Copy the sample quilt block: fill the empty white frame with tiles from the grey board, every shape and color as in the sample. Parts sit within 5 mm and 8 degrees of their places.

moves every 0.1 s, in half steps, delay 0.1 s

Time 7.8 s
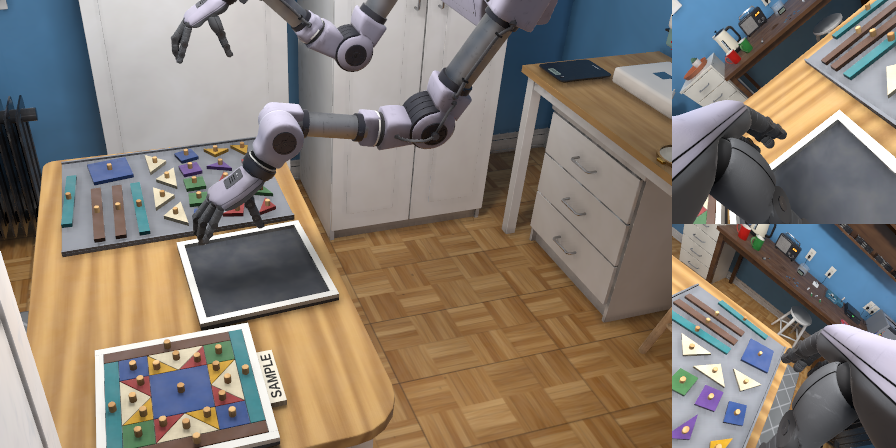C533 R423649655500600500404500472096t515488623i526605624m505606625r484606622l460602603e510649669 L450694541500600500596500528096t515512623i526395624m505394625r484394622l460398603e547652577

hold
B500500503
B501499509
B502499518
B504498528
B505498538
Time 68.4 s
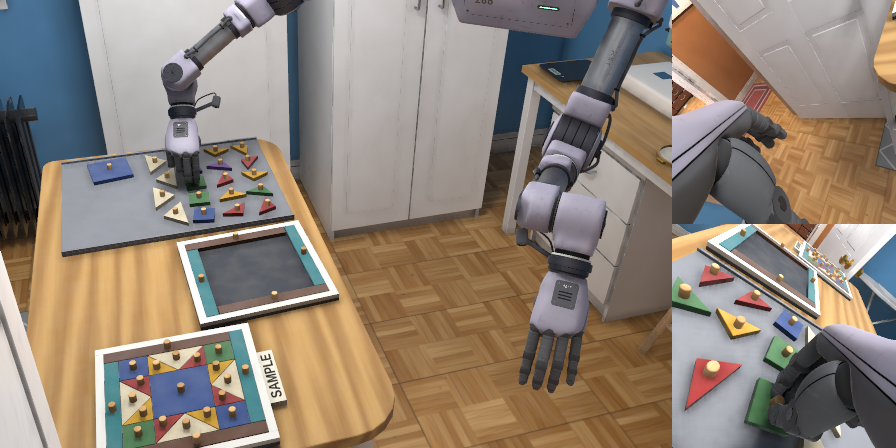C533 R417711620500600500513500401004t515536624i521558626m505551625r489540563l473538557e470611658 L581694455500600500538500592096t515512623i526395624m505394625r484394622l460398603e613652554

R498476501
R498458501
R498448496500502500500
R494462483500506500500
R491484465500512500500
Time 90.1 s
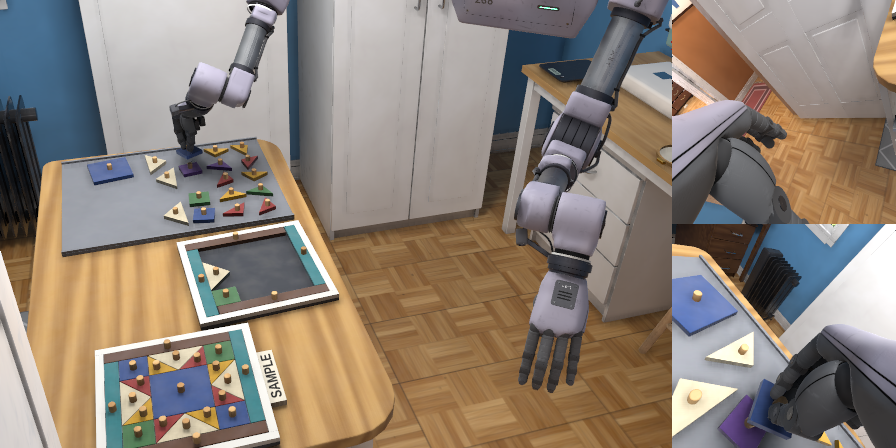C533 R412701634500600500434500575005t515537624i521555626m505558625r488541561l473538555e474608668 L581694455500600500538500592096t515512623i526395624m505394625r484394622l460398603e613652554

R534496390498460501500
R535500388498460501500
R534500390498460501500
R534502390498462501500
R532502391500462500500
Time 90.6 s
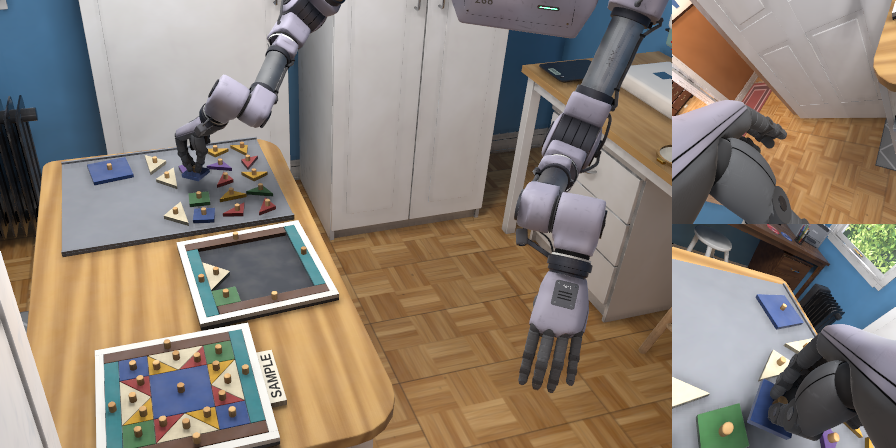C533 R421700606500600500412500548005t515537624i521555626m505558625r488541561l473538555e486631661 L581694455500600500538500592096t515512623i526395624m505394625r484394622l460398603e613652554

R534504390500460500500
R532504391498460501500
R534506390498460501500
R534506390498462501500
R535506392498462501500
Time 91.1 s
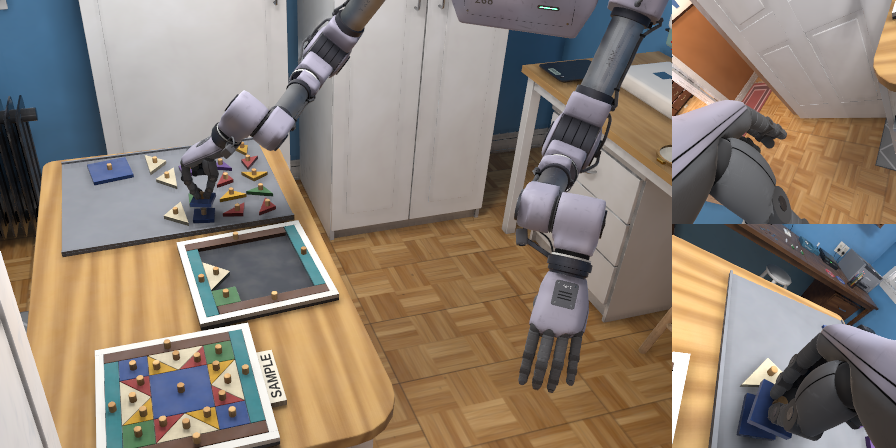C533 R430701578500600500401500515005t515537624i521555626m505558625r488541561l473538555e499649643 L581694455500600500538500592096t515512623i526395624m505394625r484394622l460398603e613652554

R533508393498460501500
R531508398501462502500
R527508409501468502500
R522506431498476501500
R515506451498482501500
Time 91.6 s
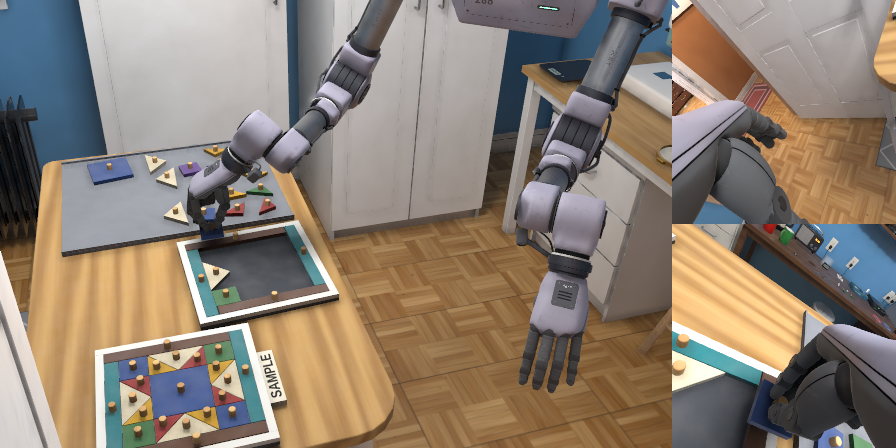C533 R438703552499600500401499483005t515537624i521555626m505558625r488541561l473538555e509656625 L581694455500600500538500592096t515512623i526395624m505394625r484394622l460398603e613652554

R508518474
R504530489
R500526500
hold
hold
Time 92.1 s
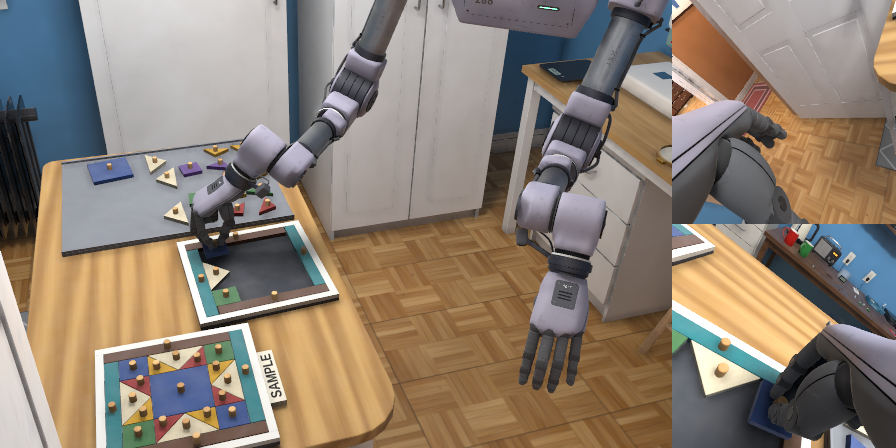C533 R440707548499600500403499477005t515537624i521555626m505558625r488541561l473538555e511657621 L581694455500600500538500592096t515512623i526395624m505394625r484394622l460398603e613652554

hold
R503500501498500501500
R504502500496502502500
R504508498
R502512499
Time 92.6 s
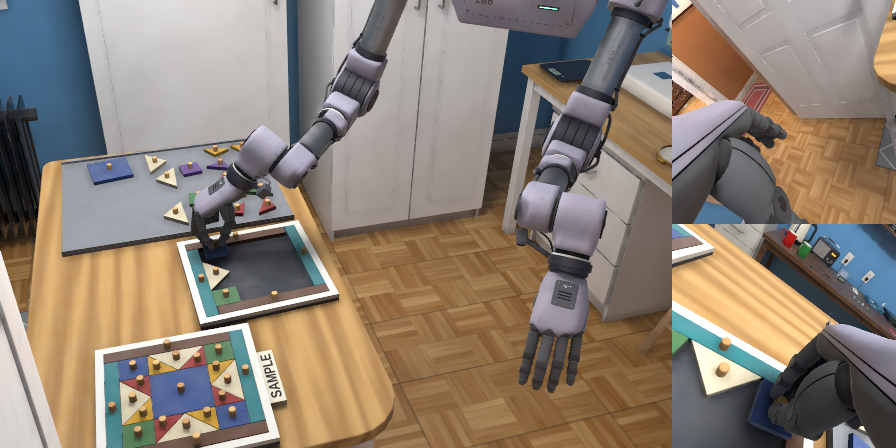C533 R440708547498600498402498478005t515537624i521555626m505558625r488541561l473538555e511657622 L581694455500600500538500592096t515512623i526395624m505394625r484394622l460398603e613652554

R500514500
R498514501
R492508501
R486502502
R484500503
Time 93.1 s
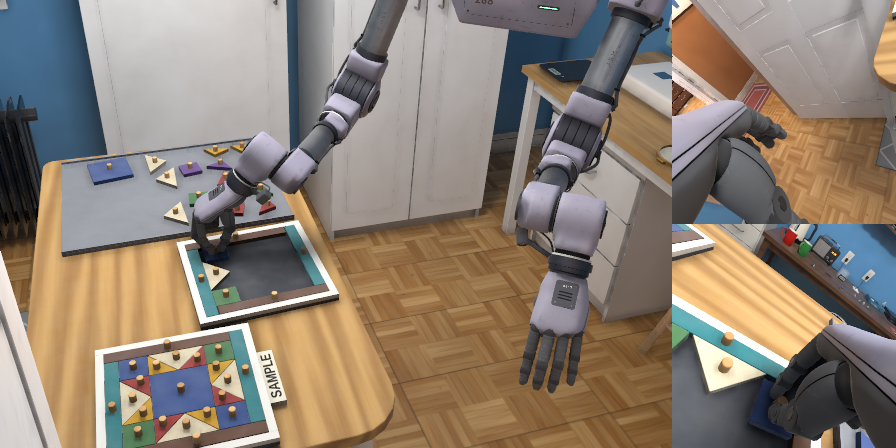C533 R439711548498600498402498478005t515537624i521555626m505558625r488541561l473538555e511657621 L581694455500600500538500592096t515512623i526395624m505394625r484394622l460398603e613652554

R489502500
hold
R498502501
hold
hold
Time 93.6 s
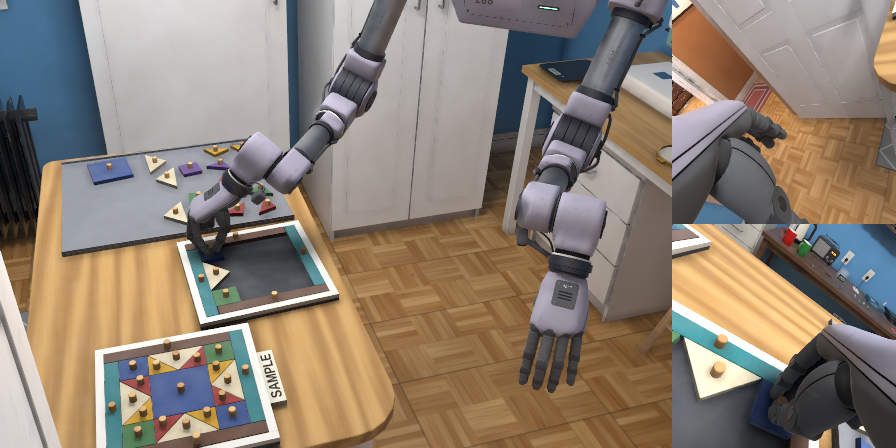C533 R438711548498600498402498478005t515537624i521555626m505557625r488541561l473538555e510656621 L581694455500600500538500592096t515512623i526395624m505394625r484394622l460398603e613652554

hold
hold
R501502502
Rt501504499r500500499
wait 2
Rt500502500i500498500m500499500
Rt499500500i500500501m500500501r500500501
Rt500500499i500501500m500501500
Rt500499499
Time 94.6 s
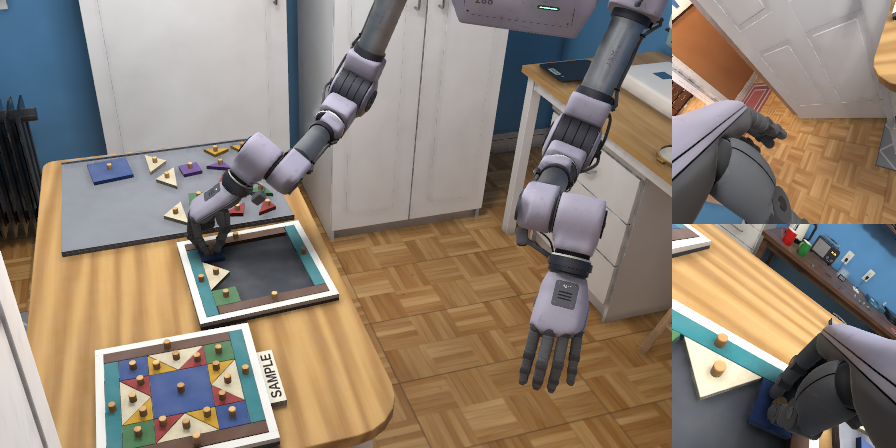C533 R438711548498600498402498478007t515536624i521556627m505558626r488541561l473538555e510656621 L581694455500600500538500592096t515512623i526395624m505394625r484394622l460398603e613652554

Rt500499500i500501499m500501499
Rt500499500i500502499m500502499
Rt500496500i501506499m500505500
R500496500t500493500i501510499m500508500r500499502l500500502
R500490500i501507500m500505500r500499503l500499503
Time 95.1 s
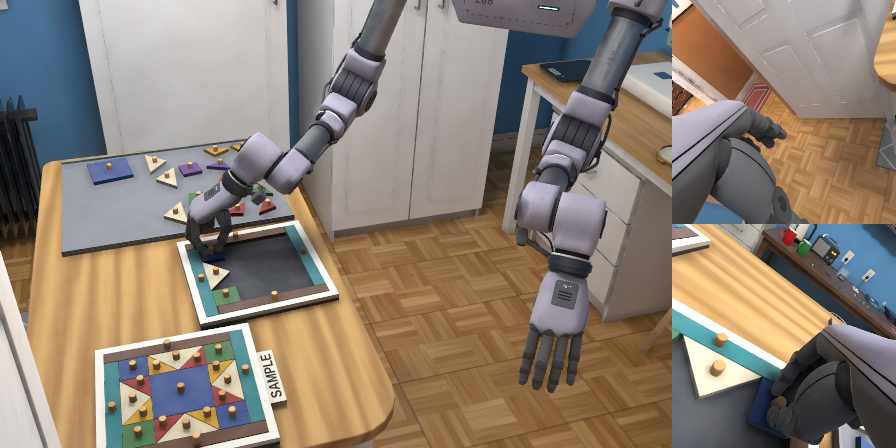C533 R438711548498600498402498478017t515531624i522563625m505564625r489541562l473538556e510656621 L581694455500600500538500592096t515512623i526395624m505394625r484394622l460398603e613652554

R500484500m500502500r500499503l500499503
R500478500r500500503
R499470503l500500501
R491476515500504500500r500500501l500500501
R482488532500510500500
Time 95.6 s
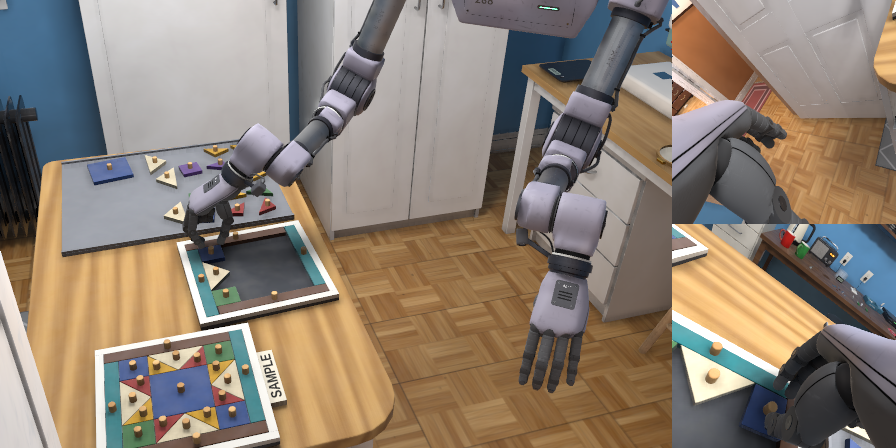C533 R437705549498600498402497479023t515528624i522566625m505566625r489540566l473537559e509656623 L581694455500600500538500592096t515512623i526395624m505394625r484394622l460398603e613652554

R472494554500516500500
R465494573502522499500
R456490588502526499500
R451490597499528498500
R449492600499528498500
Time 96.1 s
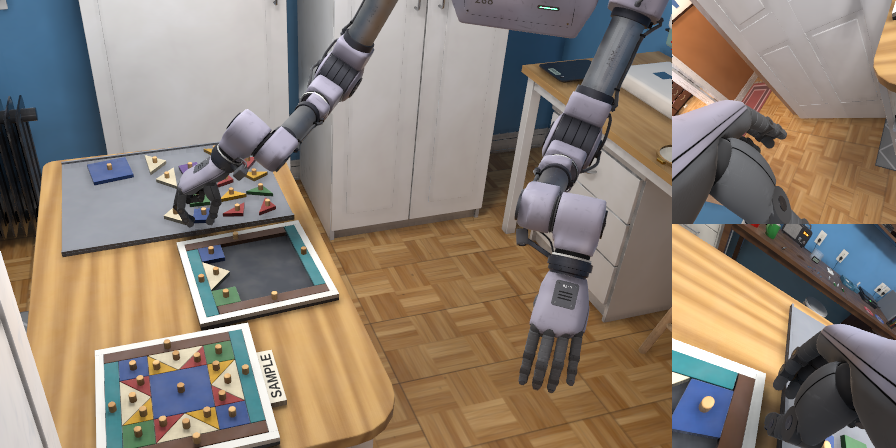C533 R429704565498600498400498496023t515528624i522566625m505566625r489540566l473537559e502652633 L581694455500600500538500592096t515512623i526395624m505394625r484394622l460398603e613652554

R450492599502528499500
R450494599502528499500
R449496602502528499500
R450498599502528499500
R451500597502528499500
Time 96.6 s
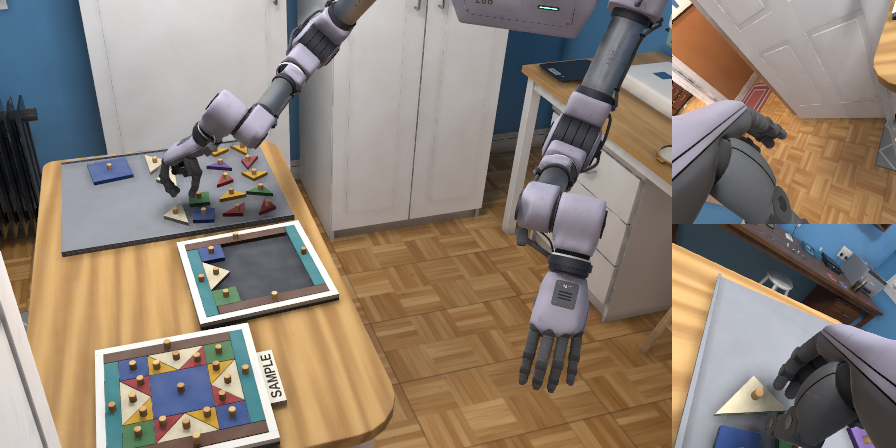C533 R416702591499600499402499521023t515528624i522566625m505566625r489540566l473537559e490640651 L581694455500600500538500592096t515512623i526395624m505394625r484394622l460398603e613652554

R451502597500528500500
R450504599500528500500
R450504599501528497500
R450506599501528497500
R450508599502530499500
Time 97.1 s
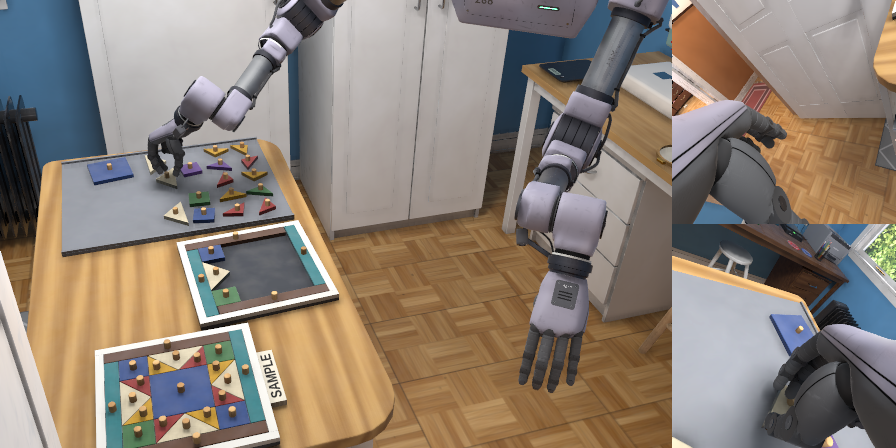C533 R403703616500600499410500544023t515528624i522566625m505566625r489540566l473537559e481626660 L581694455500600500538500592096t515512623i526395624m505394625r484394622l460398603e613652554

R452510598503528501500
R457510590502526499500
R460510582500524500500
R467508563500518500500
R477506546503514501500
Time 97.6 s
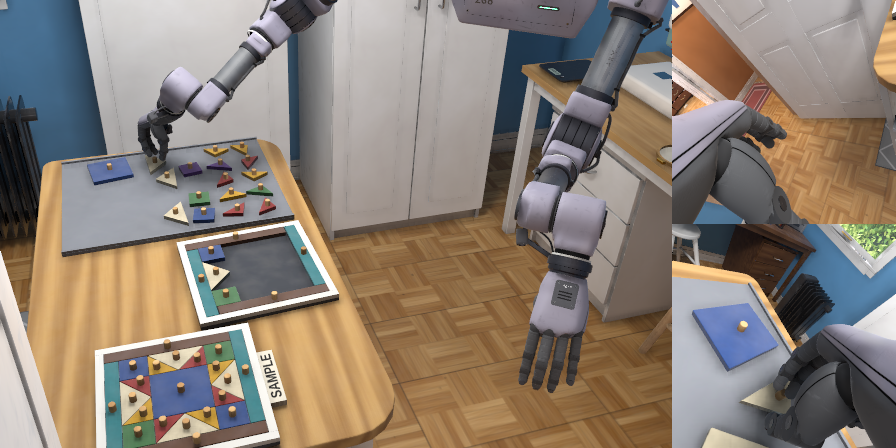C533 R390706640501600499424501565023t515528624i522566625m505566625r489540566l473537559e477622658 L581694455500600500538500592096t515512623i526395624m505394625r484394622l460398603e613652554

R489504525
R497502508
R501500502500500500500
hold
hold
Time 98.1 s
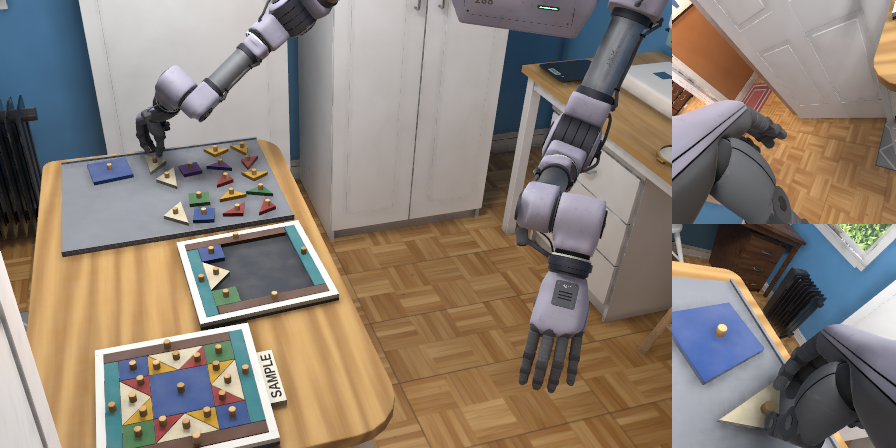C533 R389706643500600500426500567023t515528624i522566625m505566625r489540566l473537559e476623657 L581694455500600500538500592096t515512623i526395624m505394625r484394622l460398603e613652554

hold
hold
R499500498
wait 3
R502514499t500501500i500499500
R502526499t500504500i500496500m500496500
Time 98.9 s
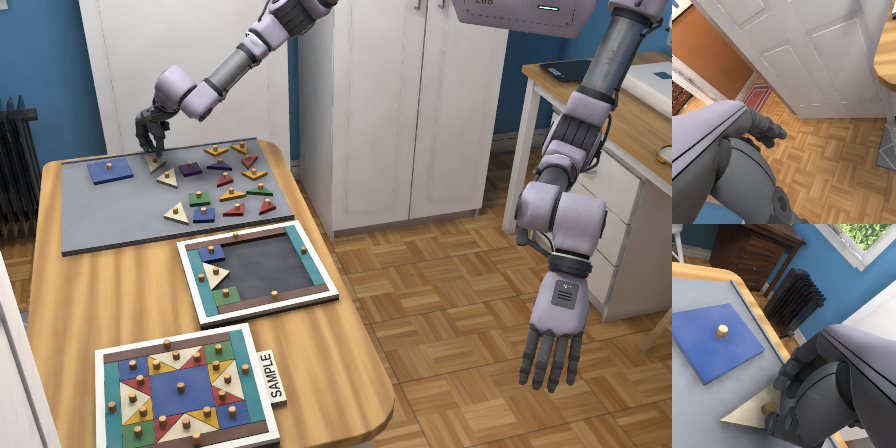C533 R388706643500600500426500567023t515528624i522566625m505566625r489540566l473537559e476623656 L581694455500600500538500592096t515512623i526395624m505394625r484394622l460398603e613652554

R502528499t500504500
R500518500t500504500i500496500m500496500
R500508500501500502500t500504500i500496500m500496500
Ri500496500m500496500
Rt500504500i500496500m500496500
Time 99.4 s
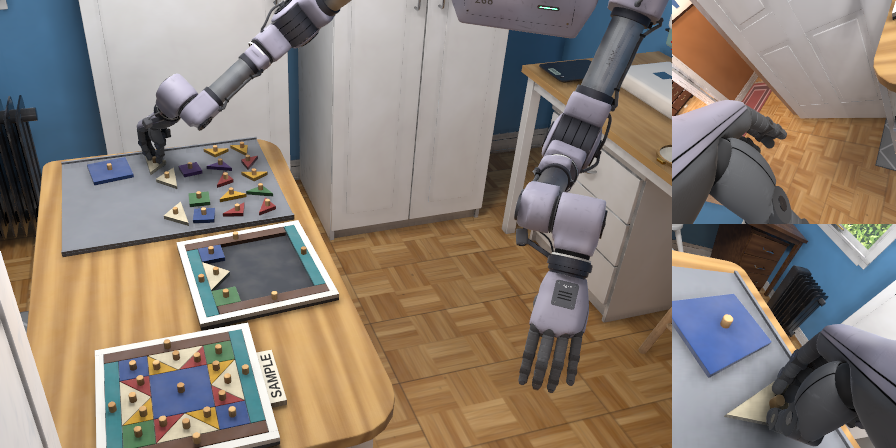C533 R389711643500600500426500567011t515534624i522560625m505560625r489540566l473537559e478628652 L581694455500600500538500592096t515512623i526395624m505394625r484394622l460398603e613652554

Rt500504500i500496500m500496500
Rt500504500i500495500m500496500
Rt500499500i500500499m500496500
Rt501502499i500498499m500500499
Rt501506498i500497499m500500499r500500498l500500499
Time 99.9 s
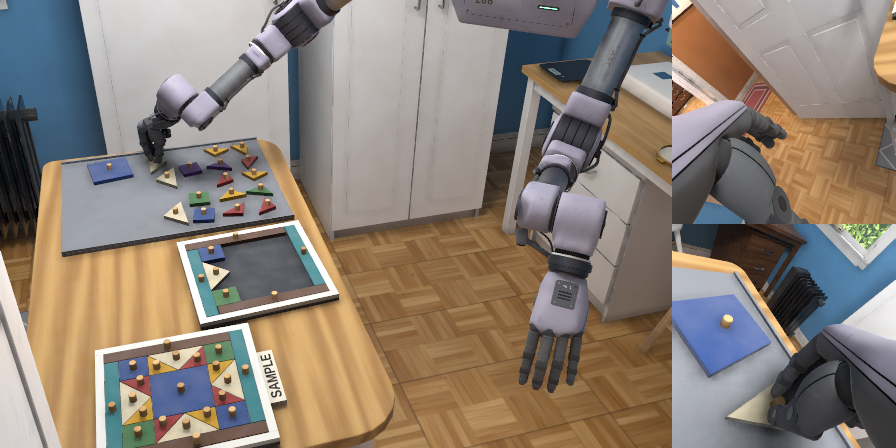C533 R389711643500600500426500567006t515535625i521557625m505555625r489540566l473537559e478628652 L581694455500600500538500592096t515512623i526395624m505394625r484394622l460398603e613652554

Rr500500497l500500498
Rm500499500r500500497l500500497
R498490501r500500497
R498476501r500501498l500501498
R498456501
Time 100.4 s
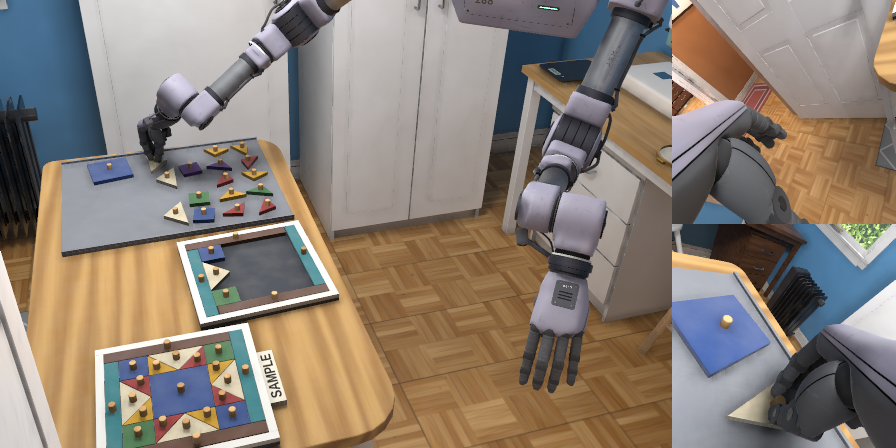C533 R389709643500600500426500567005t515536624i521558626m505556625r489541561l473538556e478626654 L581694455500600500538500592096t515512623i526395624m505394625r484394622l460398603e613652554

R501448497
R510462484500494500500
R520484467499488498500
R535496447499482498500
R543496430500476500500
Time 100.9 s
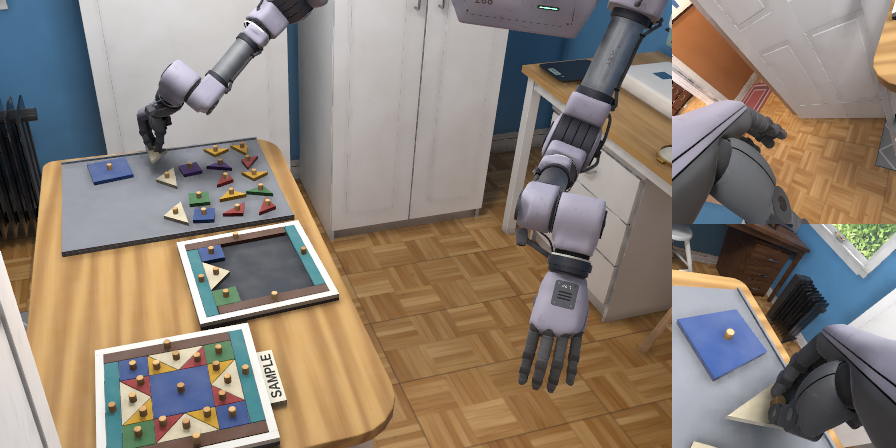C533 R392702638500600500423500563005t515536624i521558626m505556625r488541561l473538555e475617661 L581694455500600500538500592096t515512623i526395624m505394625r484394622l460398603e613652554

R552496415500468500500
R557498408499466498500
R561496402499466498500
R559496403497466499500
R559498403497464499500
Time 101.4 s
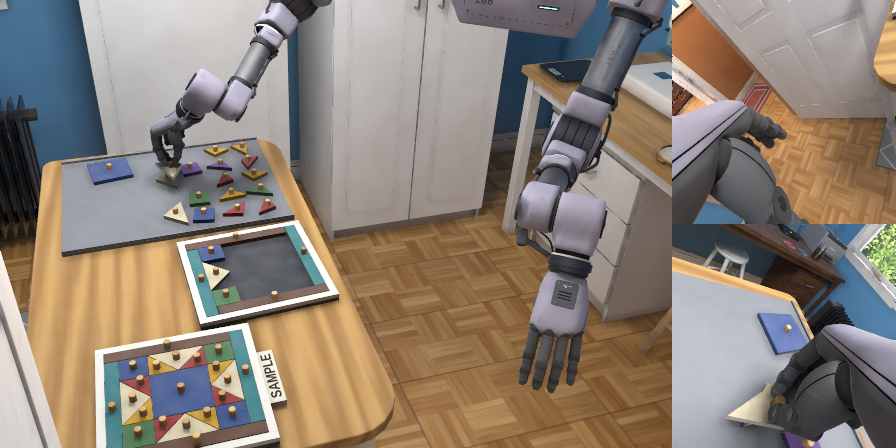C533 R408700613500600500407500537005t515536624i521558626m505556625r488541561l473538555e479620664 L581694455500600500538500592096t515512623i526395624m505394625r484394622l460398603e613652554

R560498405500464500500
R561498402500466500500
R561500402497466499500
R559500403497464499500
R560500405500464500500
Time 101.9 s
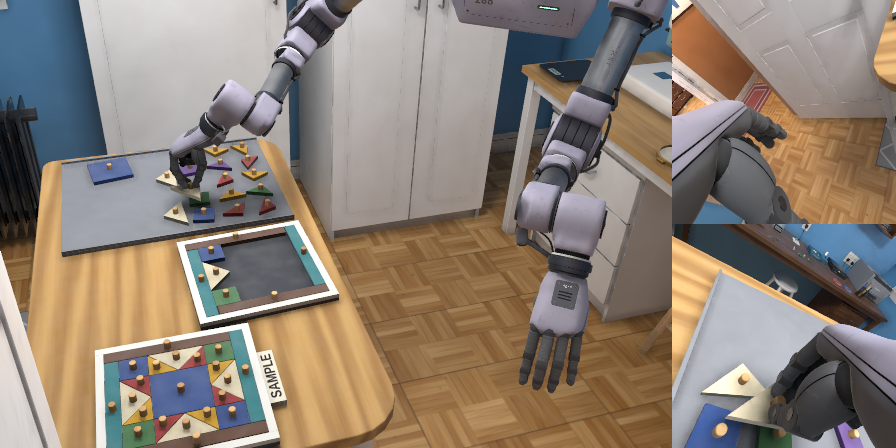C533 R422700591500600499400500509005t515536624i521558626m505556625r488541561l473538555e487632660 L581694455500600500538500592096t515512623i526395624m505394625r484394622l460398603e613652554

R561500402500464500500
R561502402500466500500
R559504403498466501500
R561504402497464499500
R560504405499466498500
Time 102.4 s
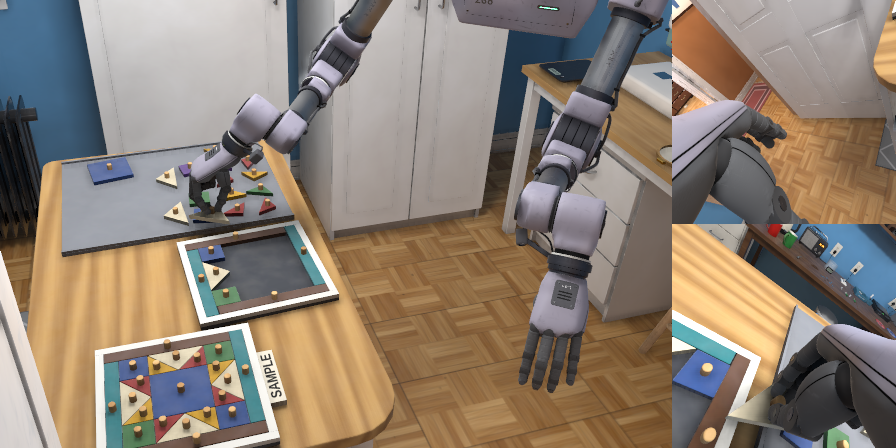C533 R439700564500600499403500475005t515536624i521558626m505556625r488541561l473538555e504651643 L581694455500600500538500592096t515512623i526395624m505394625r484394622l460398603e613652554

R560504405500466500500t500504499m500498499r500500499l500500499
R561506402498466501500
R560506405498466501500
R558504406498466501500
R558506406500466500500
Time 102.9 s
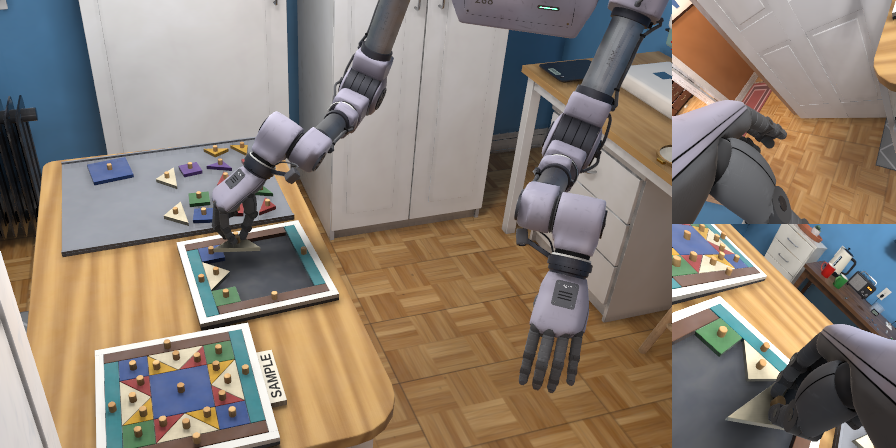C533 R453702542499600499414499450005t514536624i521557626m505555625r488541560l473538555e516658627 L581694455500600500538500592096t515512623i526395624m505394625r484394622l460398603e613652554

R557506408500466500500
R551506418499470498500
R539504436497476499500
R527506457498484501500
R516518477500492500500
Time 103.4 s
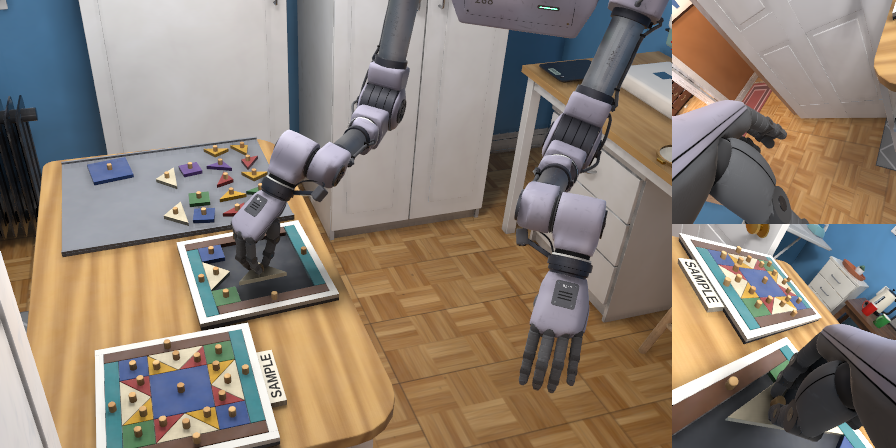C533 R467703521500600499430499429005t514536624i521557626m505555625r488541560l473538555e527659608 L581694455500600500538500592096t515512623i526395624m505394625r484394622l460398603e613652554

R507530490
R500524500
hold
hold
hold
R499502503496502502500
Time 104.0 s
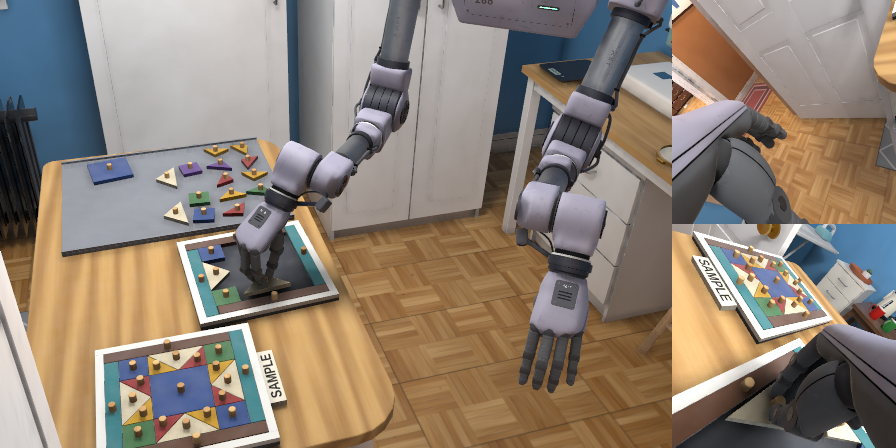C533 R468707520500600499431499428005t514536624i521557626m505555625r488541560l473538555e527659607 L581694455500600500538500592096t515512623i526395624m505394625r484394622l460398603e613652554

R497504503494504501500
R499508503
R498510501
R499512498
R500512500
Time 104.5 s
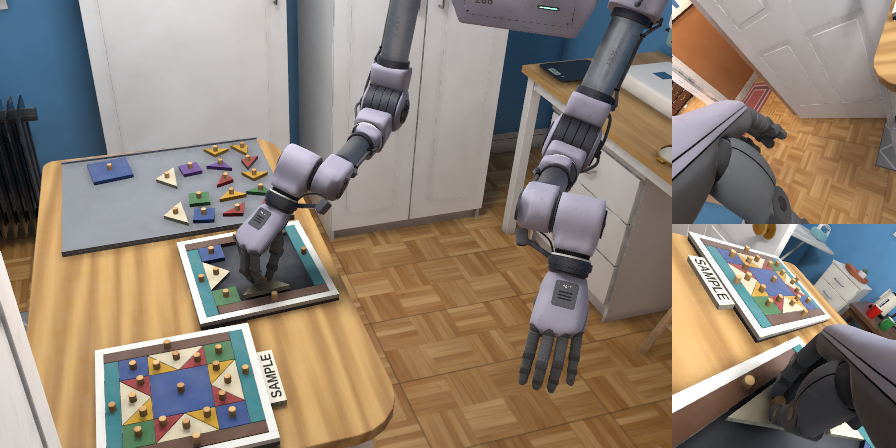C533 R467710520500600496430497429005t514536624i521557626m505555625r488541560l473538555e528660609 L581694455500600500538500592096t515512623i526395624m505394625r484394622l460398603e613652554

R500508496
R499504494
R499502492
R499500494
R501502497
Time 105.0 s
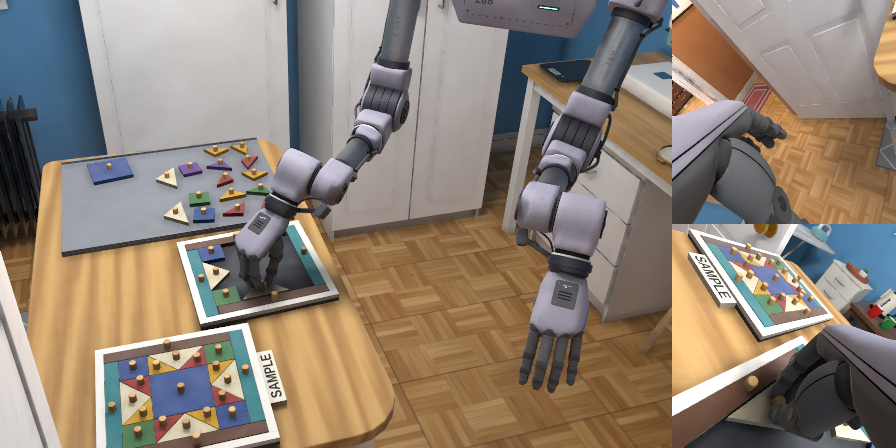C533 R467711519500600496430497429005t514536624i521557626m505555625r488541560l473538555e528659607 L581694455500600500538500592096t515512623i526395624m505394625r484394622l460398603e613652554

hold
R500504500
R500502500
hold
hold
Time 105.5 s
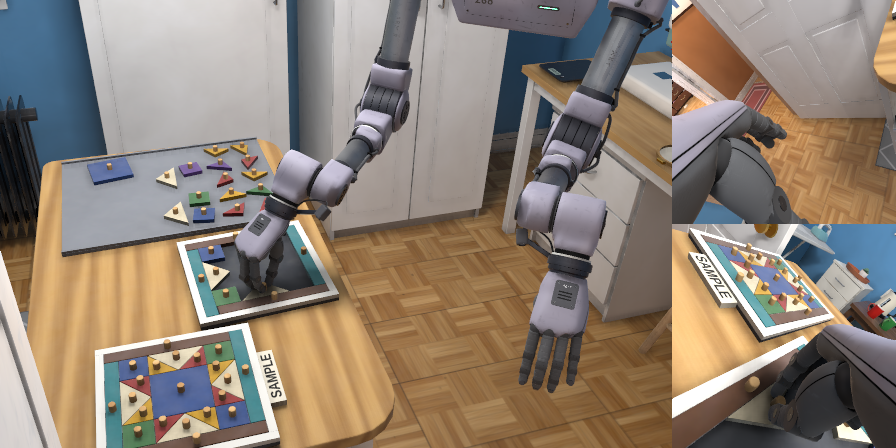C533 R467711519500600496430497429005t514536624i521557626m505555625r488541560l473538555e528659607 L581694455500600500538500592096t515512623i526395624m505394625r484394622l460398603e613652554

Rt501503499m500499499
Rt500501500i500499500m500499500
Rt500499500i500501500m500501500
hold
Rt500499500i500501500m500501500
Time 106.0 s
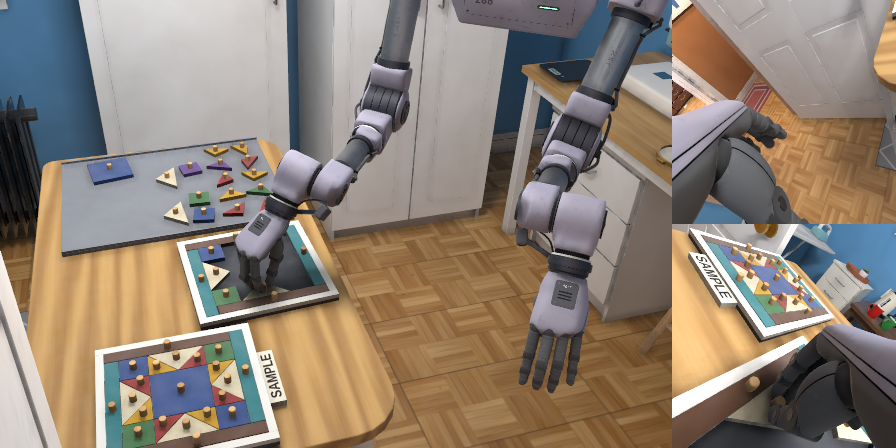C533 R467711519500600496430497429008t514535624i521559626m505556625r488541560l473538555e528659607 L581694455500600500538500592096t515512623i526395624m505394625r484394622l460398603e613652554

Rt500499500i500501500m500502500
Rt500497500i500503500m500504500
R500496500t500494500i501507500m500508500r500500502l500500501
R500492500m500507500r500499504l500499503
R500486500t501496500r500499504l500499504
R500476500r500499503
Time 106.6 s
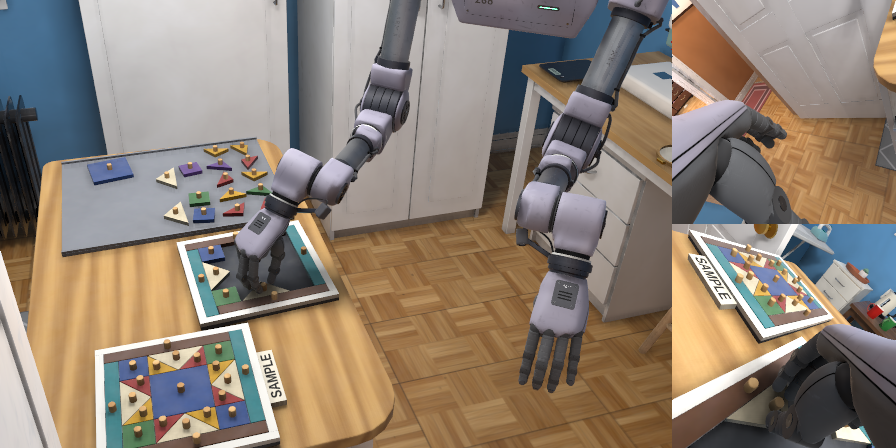C533 R467710519500600496430497429022t514529624i522565626m505565625r489540564l473537557e528659607 L581694455500600500538500592096t515512623i526395624m505394625r484394622l460398603e613652554

R497470503r500500502l500500502
R490478516500506500500
R480488533500512500500
R466492555502520499500
R453494572502526499500m500501501
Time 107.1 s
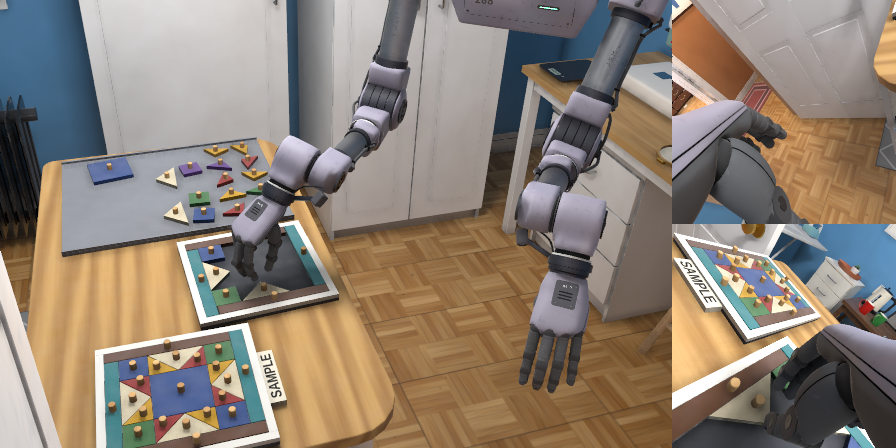C533 R463705525499600496424497435023t515528624i522566626m505565625r489540566l473537559e525660612 L581694455500600500538500592096t515512623i526395624m505394625r484394622l460398603e613652554

R445492586502532499500
R443492596502536499500
R439492598502536499500
R437494599500536500500
R439494598500536500500
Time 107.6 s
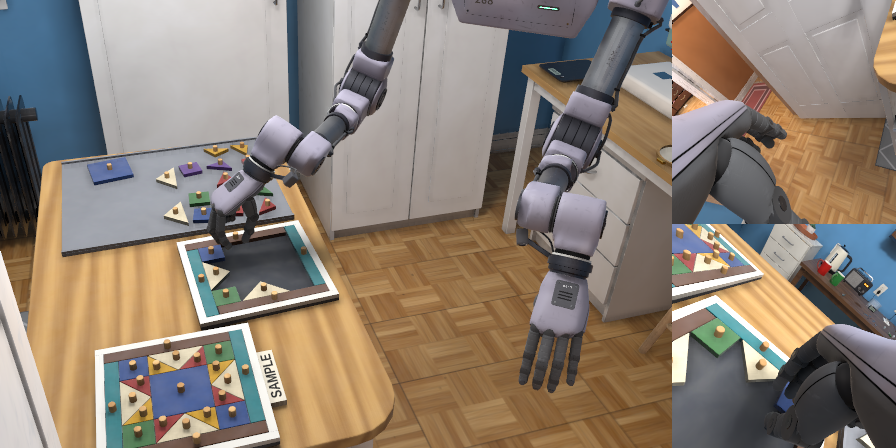C533 R448703549499600497408498460023t515528624i522566626m505566626r489540566l473537559e513657630 L581694455500600500538500592096t515512623i526395624m505394625r484394622l460398603e613652554

R440496600502536499500
R438498600502538499500
R435498599502538499500
R439500598502536499500
R439502598502536499500
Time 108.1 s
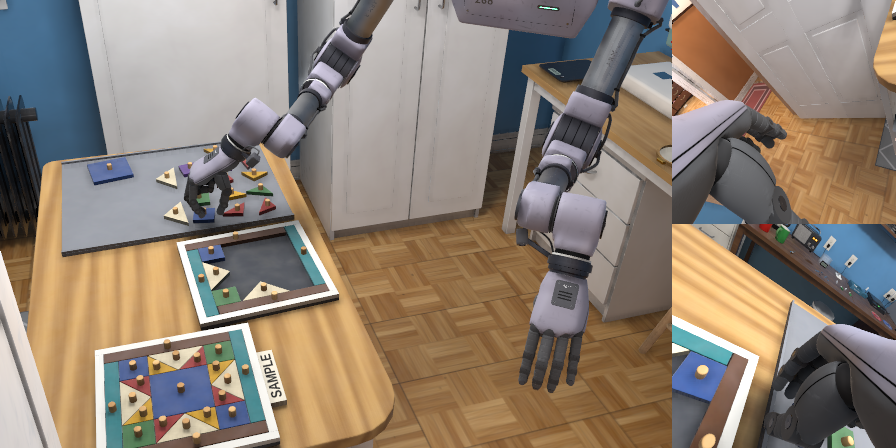C533 R432702574499600498400499492023t515528624i522566626m505566626r489540566l473537559e499647648 L581694455500600500538500592096t515512623i526395624m505394625r484394622l460398603e613652554

R438504600502536499500
R439504598502536499500
R439506598502536499500
R441508597502536499500
R439508598502536499500
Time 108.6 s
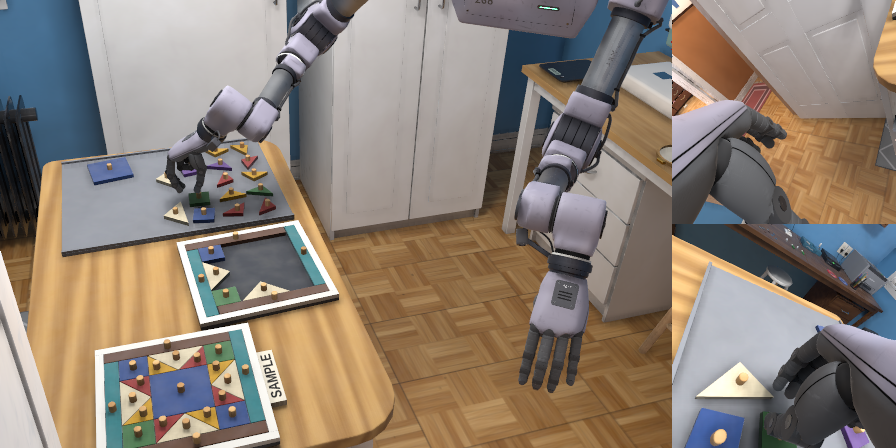C533 R416704599500600499403500524023t515528624i522566626m505566626r489540566l473537559e486632659 L581694455500600500538500592096t515512623i526395624m505394625r484394622l460398603e613652554

R439508598502536499500
R445508591503532501500
R451508581501530502500
R462508566500524500500
R470506546502518499500
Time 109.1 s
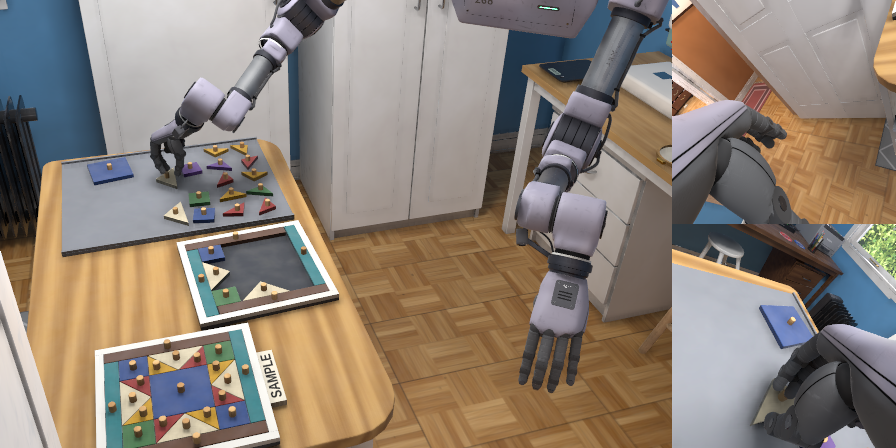C533 R403706620500600499413500549023t515528624i522566626m505566626r489540566l473537559e481626661 L581694455500600500538500592096t515512623i526395624m505394625r484394622l460398603e613652554

R484502523
hold
R501500502501500502500
hold
hold
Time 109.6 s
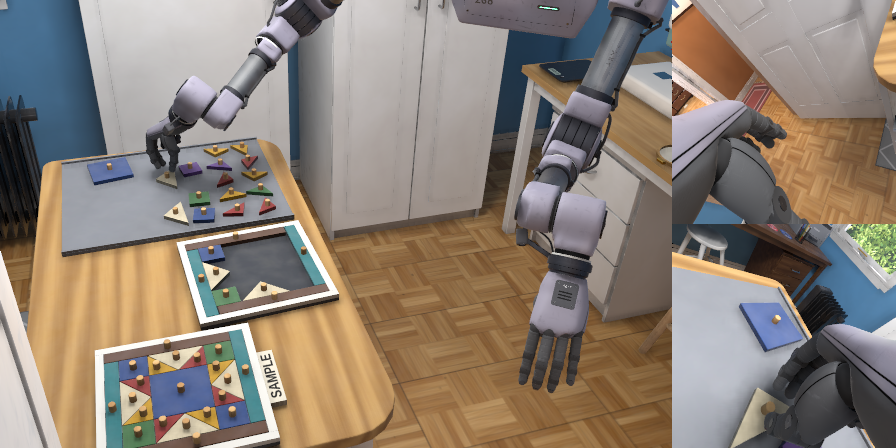C533 R400706624500600500416500554023t515528624i522566626m505566626r489540566l473537559e480625660 L581694455500600500538500592096t515512623i526395624m505394625r484394622l460398603e613652554

R501514497t500502500i500497500m500497500
R501526497t500505500i499494500m500494500
R502528499i499494500m500494500
R500518500t500504500i499493499m500494499
Rt500504500i499493499m500494499
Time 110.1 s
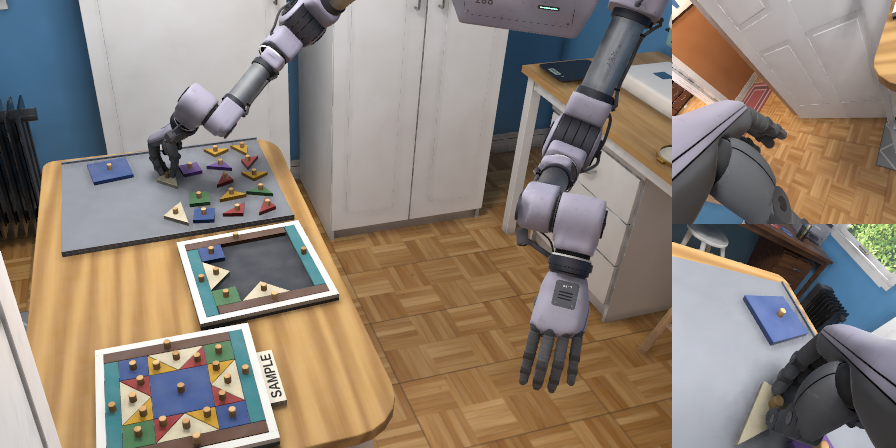C533 R400711624500600500415500553011t515533624i521559626m505559626r489540566l473537559e482630657 L581694455500600500538500592096t515512623i526395624m505394625r484394622l460398603e613652554

Rt500504500i499494500m500494500
Rt500504500i500495500m500495500
Rt500502499i500499499m500500499
Rt500505498m500499498r500500498l500500498
Rr500500497
